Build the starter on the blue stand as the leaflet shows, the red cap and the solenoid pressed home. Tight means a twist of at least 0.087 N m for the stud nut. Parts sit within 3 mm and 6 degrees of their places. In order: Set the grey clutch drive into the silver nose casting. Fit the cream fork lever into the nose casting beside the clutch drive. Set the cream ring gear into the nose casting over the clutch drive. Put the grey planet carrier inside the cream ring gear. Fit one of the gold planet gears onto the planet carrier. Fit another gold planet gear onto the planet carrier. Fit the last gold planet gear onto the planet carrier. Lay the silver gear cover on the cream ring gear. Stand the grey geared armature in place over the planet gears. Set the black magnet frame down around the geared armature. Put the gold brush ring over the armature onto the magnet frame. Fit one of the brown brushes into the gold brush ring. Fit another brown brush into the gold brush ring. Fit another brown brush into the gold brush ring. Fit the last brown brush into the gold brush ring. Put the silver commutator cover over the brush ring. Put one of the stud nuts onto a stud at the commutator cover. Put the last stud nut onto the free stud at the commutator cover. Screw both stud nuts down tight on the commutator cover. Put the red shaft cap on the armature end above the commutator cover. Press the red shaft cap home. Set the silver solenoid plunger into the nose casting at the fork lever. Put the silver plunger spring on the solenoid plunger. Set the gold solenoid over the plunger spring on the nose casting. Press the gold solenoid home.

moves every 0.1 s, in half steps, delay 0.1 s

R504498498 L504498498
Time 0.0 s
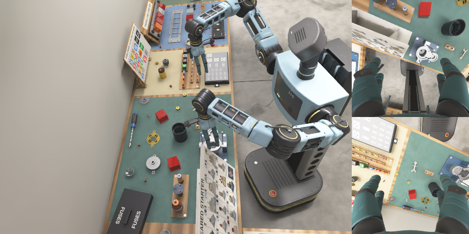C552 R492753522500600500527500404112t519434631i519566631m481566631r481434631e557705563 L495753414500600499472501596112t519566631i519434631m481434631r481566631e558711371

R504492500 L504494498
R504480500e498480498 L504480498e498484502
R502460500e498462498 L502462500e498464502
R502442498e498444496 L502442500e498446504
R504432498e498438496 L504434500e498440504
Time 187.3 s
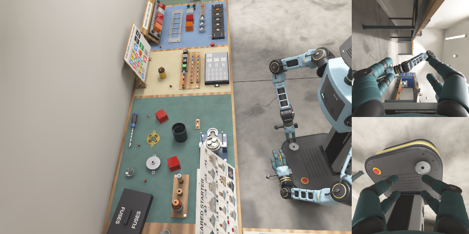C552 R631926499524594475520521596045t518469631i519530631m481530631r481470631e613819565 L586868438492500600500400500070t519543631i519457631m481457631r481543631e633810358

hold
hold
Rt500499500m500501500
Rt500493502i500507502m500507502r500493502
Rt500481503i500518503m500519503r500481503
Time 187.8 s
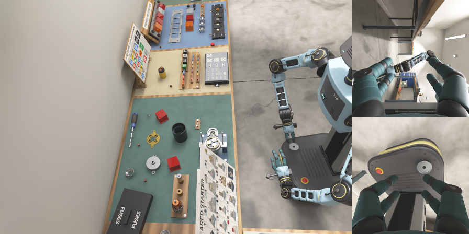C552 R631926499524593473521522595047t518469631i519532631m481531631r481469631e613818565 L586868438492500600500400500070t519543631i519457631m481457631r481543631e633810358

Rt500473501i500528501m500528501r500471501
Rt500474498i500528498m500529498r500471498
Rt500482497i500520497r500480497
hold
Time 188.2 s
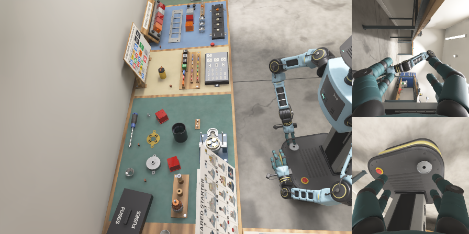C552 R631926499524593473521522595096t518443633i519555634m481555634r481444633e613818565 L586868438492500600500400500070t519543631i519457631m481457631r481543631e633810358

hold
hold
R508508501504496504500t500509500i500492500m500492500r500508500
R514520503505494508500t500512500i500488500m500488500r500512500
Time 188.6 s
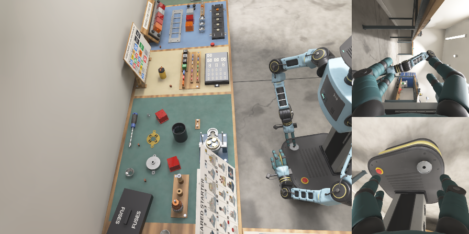C552 R631926499524593473521522595112t518434631i519566631m481566631r481434631e613818565 L586868438492500600500400500070t519543631i519457631m481457631r481543631e633810358

R520528504509490511500t500512500r500512500
R522534506509490513500t500511499i500490499m500489499r500511499
R524534506511490513500t500512498i500490499m500489499r500511499
R523536508511490513500t500512493i500490498m500489497r500511496
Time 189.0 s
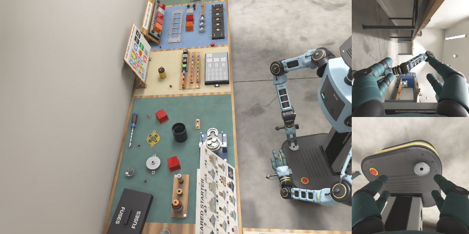C552 R634930499521596479515518597086t518450631i519552631m481552631r481448631e614822563 L586868438492500600500400500070t519543631i519457631m481457631r481543631e633810358

R526536506511488513500t500510491i500489491m500488489r500513489
R526536506511488513500t500506491i500490490m500493492r500508491
R526536506511488513500t500504493i500494491m500494491r500506491
R522536506511488515500t500502500i500495500m500495500r500504500
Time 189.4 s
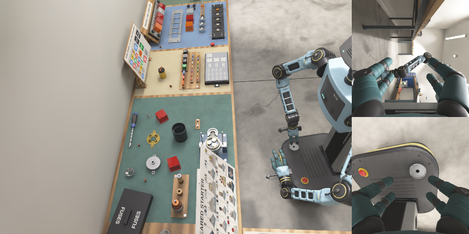C552 R637936500515598486508513599061t518462621i519539624m481539623r481462623e617826560 L586868438492500600500400500070t519543631i519457631m481457631r481543631e633810358

R522536506511488515500t500511497i500483497m500482496r500517496
R520538506511488515500t500503499i500495499m500495499r500505499
R520538504511488513500t500509496i500486494m500487495r500513495
R516540503511490513500t500511495i500482491m500483492r500516492
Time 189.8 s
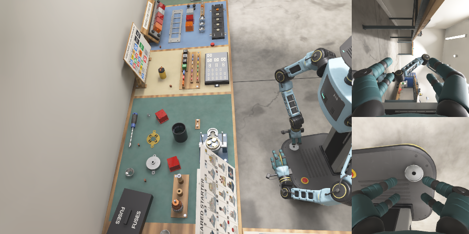C552 R640942502508599492500508600044t518469619i519529621m481529621r481472620e621831556 L586868438492500600500400500070t519543631i519457631m481457631r481543631e633810358

R516540503511490513500t500494500i500508498m500508498r500491499
R512542503509490513500m500513501
R510542503507492511500
R508542501r500492501
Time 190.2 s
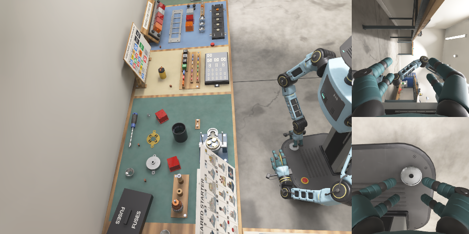C552 R642949502502600498494502600049t518466618i519531619m481531618r481468618e625836551 L586868438492500600500400500070t519543631i519457631m481457631r481543631e633810358

R506536500
R504530502502498502500
hold
R502510502
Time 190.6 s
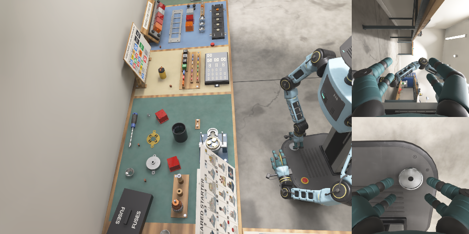C552 R643955502500600500493500600056t518464618i519536619m481536619r481464619e628839547 L586868438492500600500400500070t519543631i519457631m481457631r481543631e633810358

hold
hold
hold
R500508500
R502518500
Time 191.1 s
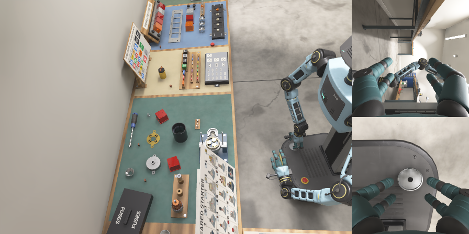C552 R643956502500600500492500600056t518464618i519536619m481536619r481464619e628839546 L586868438492500600500400500070t519543631i519457631m481457631r481543631e633810358

R502528500498500500500
R502532500
R502534500
R500534500
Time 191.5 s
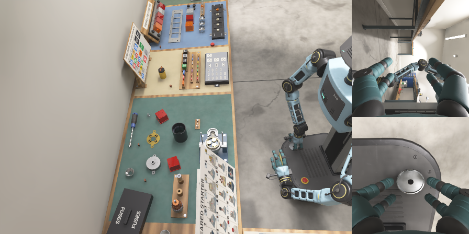C552 R643960502500600500492500600056t518464618i519536619m481536619r481464619e630841543 L586868438492500600500400500070t519543631i519457631m481457631r481543631e633810358

R502532500
R500528500
R502522500
R502516500
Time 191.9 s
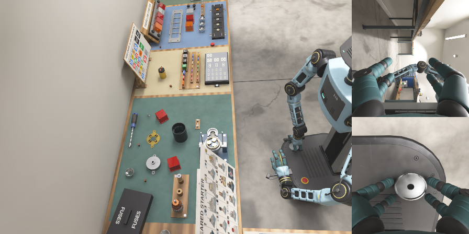C552 R644965502500600499492501600056t518464618i519536619m481536619r481464619e633843539 L586868438492500600500400500070t519543631i519457631m481457631r481543631e633810358

R500508500
hold
hold
hold
Rt500508494i500492494m500493494r500508494
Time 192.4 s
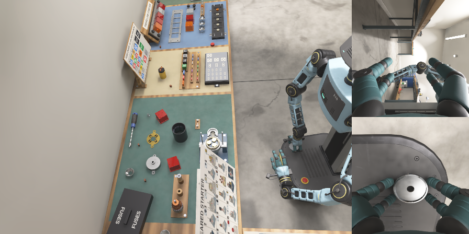C552 R643966502500600499492501600056t518464618i519536619m481536619r481464619e635844537 L586868438492500600500400500070t519543631i519457631m481457631r481543631e633810358

hold
Rm500498498r500504496
Rt500501501i500496500m500496500r500504500
Rt500501502m500496501r500504501
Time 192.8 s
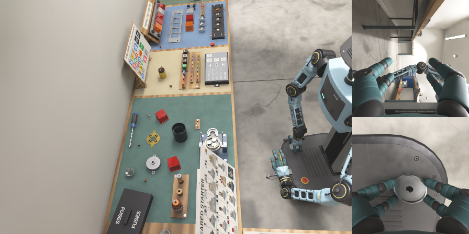C552 R643966502500600499492501600044t519470614i519531615m481532616r481469615e635844537 L586868438492500600500400500070t519543631i519457631m481457631r481543631e633810358

Ri500495501m500494500r500505501
Rt500503500i500494500m500494499r500506500
Rt500504499i500493499m500493499r500507499
Rt500505498m500492498r500508498
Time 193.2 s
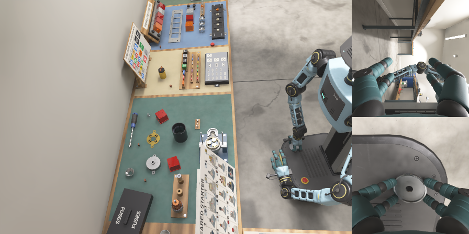C552 R643966502500600499492501600045t519470616i519530616m481531617r481469616e634843537 L586868438492500600500400500070t519543631i519457631m481457631r481543631e633810358

R500500500i500492498m500491498r500510497
R500496500t500506498i500491498
R500490500i500490497m500490497r500512497e488496503
R500486500t500507498i500489497m500489497r500513496
R500482500t500508497m500488496
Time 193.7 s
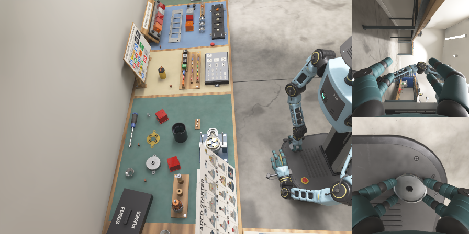C552 R643966502500600500492500600044t519470616i519530616m481531617r481469616e634843537 L586868438492500600500400500070t519543631i519457631m481457631r481543631e633810358

R502482502t500509497i500488496m500487496r500514495
R502480502t500510496i500487495m500486495r500515494
R500482500
Rt500511496i500485495m500484494r500517493
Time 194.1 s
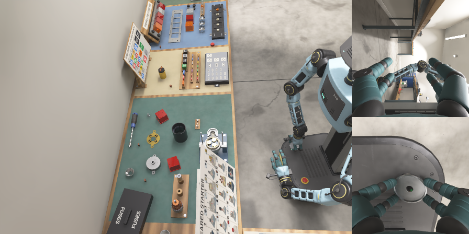C552 R644963502500600500492500600044t518469616i519530616m481531617r481469617e632842540 L586868438492500600500400500070t519543631i519457631m481457631r481543631e633810358

hold
Rt500512495i500484494m500483494r500519492
hold
Rt500513494i500482493m500482493r500521491
